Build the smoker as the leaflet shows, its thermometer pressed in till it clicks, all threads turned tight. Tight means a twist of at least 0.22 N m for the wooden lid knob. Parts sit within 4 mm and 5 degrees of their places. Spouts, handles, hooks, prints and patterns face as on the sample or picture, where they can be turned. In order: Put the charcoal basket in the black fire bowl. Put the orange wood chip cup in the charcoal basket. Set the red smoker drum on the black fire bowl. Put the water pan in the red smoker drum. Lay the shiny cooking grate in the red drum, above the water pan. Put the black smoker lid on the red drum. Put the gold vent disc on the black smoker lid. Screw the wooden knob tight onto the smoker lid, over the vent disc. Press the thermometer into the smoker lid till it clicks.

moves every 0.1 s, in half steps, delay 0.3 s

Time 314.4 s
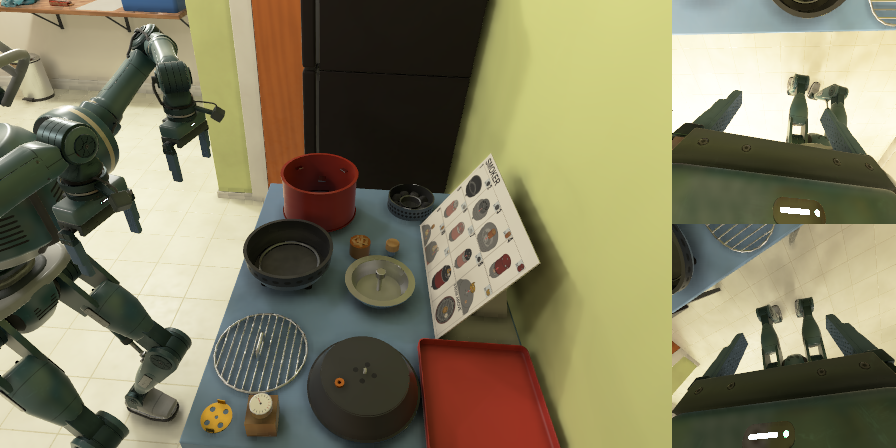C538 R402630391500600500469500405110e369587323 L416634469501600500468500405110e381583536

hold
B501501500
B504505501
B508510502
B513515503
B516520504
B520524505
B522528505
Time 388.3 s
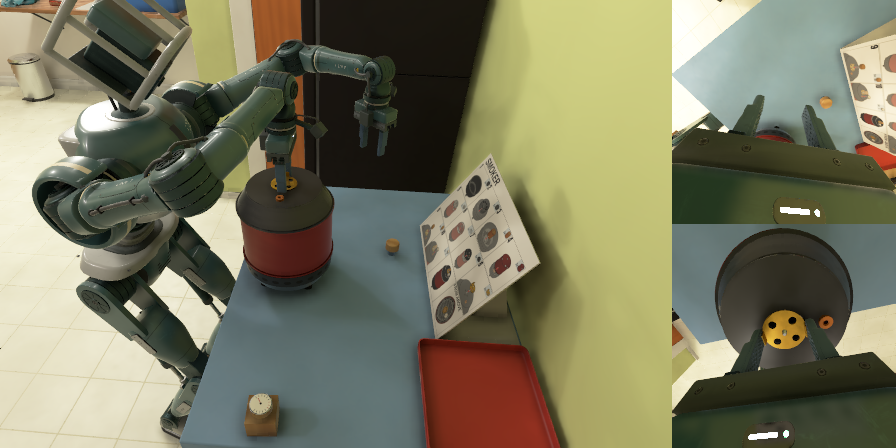C538 R472632452500600499493499400058e446587382 L528641510500600500569500428054e471595558

R500502500500500500512
hold
hold
hold
R500496500 L501498497
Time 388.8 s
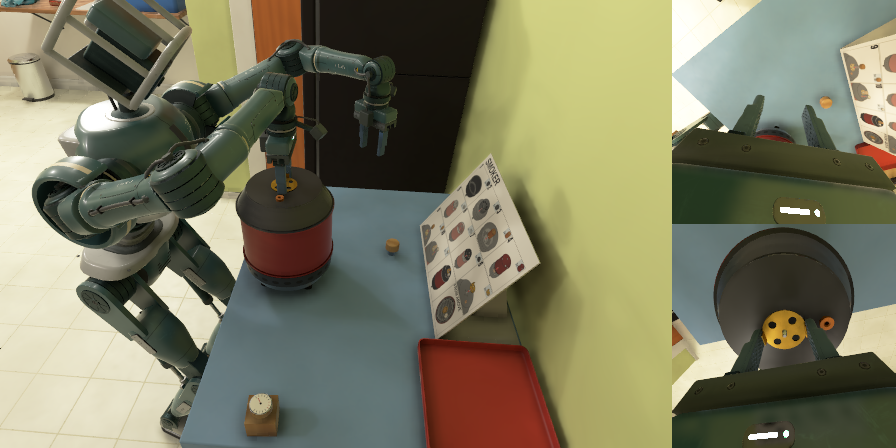C538 R472633452500600499493499400060e446588382 L528641510500600500569500428054e471595558

R500480500 L503488492500496500500
R500460494500502500500 L507486480500490500500
R498446470500508500500 L516506456500484500500
R496446443500516500500 L523534436500478500500
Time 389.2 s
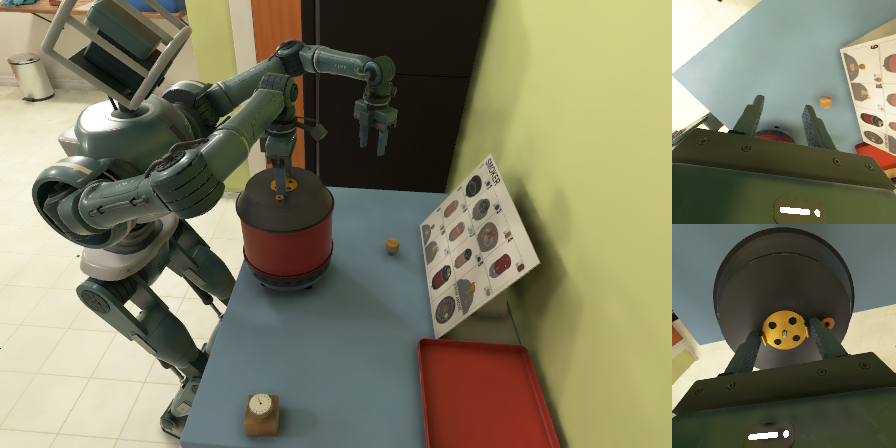C538 R472633452500600499493499400070e446588382 L528641509500600500569500428054e471595557

R495464415500522500500e459488439 L528554427500470500500
R492484399500524500488e452500422 L529564429500466500500
R492498393501526502500e451512419 L526566433500466500500
R493506390501528502500e450520421 L525568435499466498500
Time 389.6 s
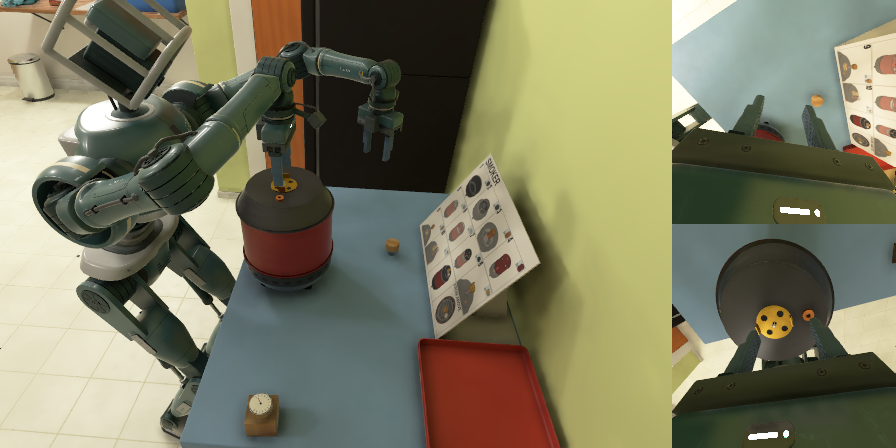C538 R472623446500600499487499401070e442584379 L531642501500600500577500436054e475595550

R492512393500528500500e448524428 L524570438499466498500
R493514395500528500500e442520435 L524572438499466498500
R492514393498528501500e433508444 L523576441500466500500
R492514393498528501500e433510450 L520578448500470500500
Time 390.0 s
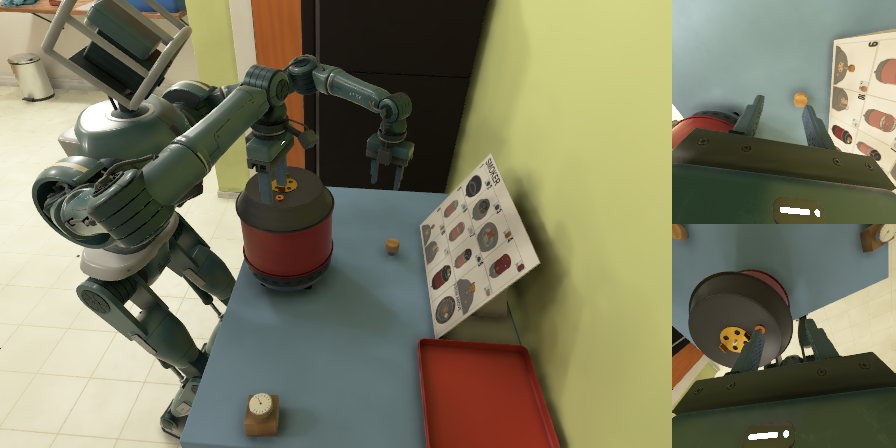C538 R471621422500600500468500405058e431586361 L537657486499600500591500458054e481600536

R493514395500528500500e439522454 L514572461499476498500
R493514396500526500500e445528458 L511558474501482497500
R493514401500522500500 L506538484499488498500
R493512412498520501500 L502522495500494500500
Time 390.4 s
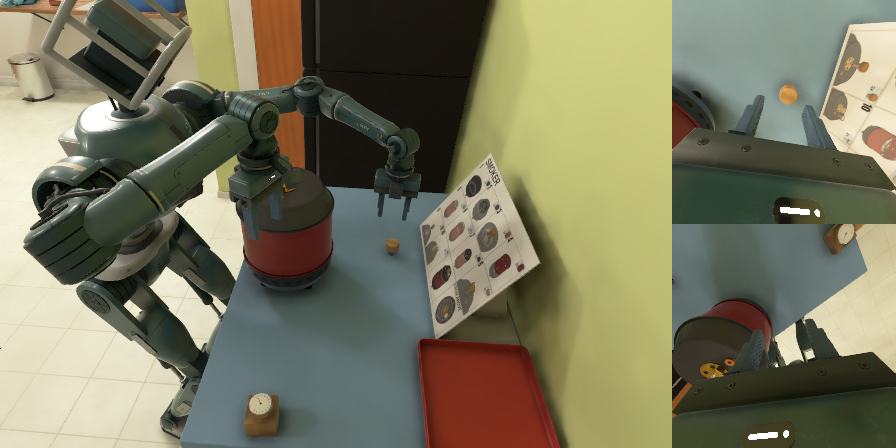C538 R469624402500600500450500413058e417590348 L541671474499600500598501480054e485610521

R495508437498514501500 L500512500
R497504462500508500500
R499502483
hold
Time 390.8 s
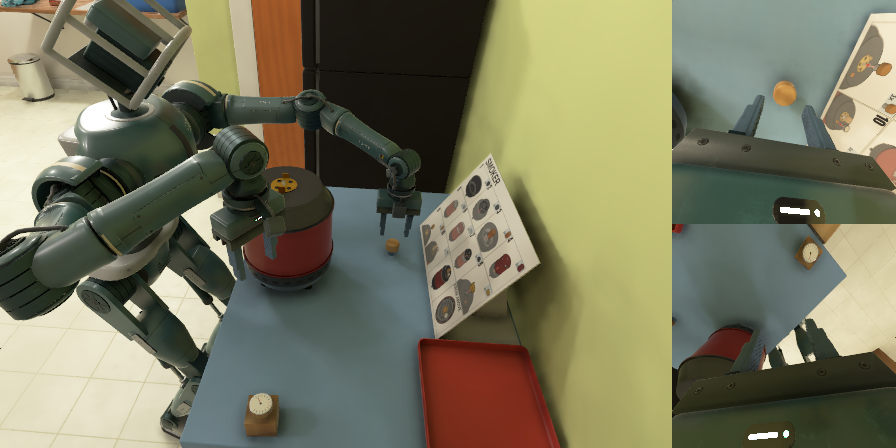C538 R468627377500600500434500425058e407596340 L543683469500600500600500493054e485616515

R500500500
hold
L500504500
L501516502499498498500
L502530504
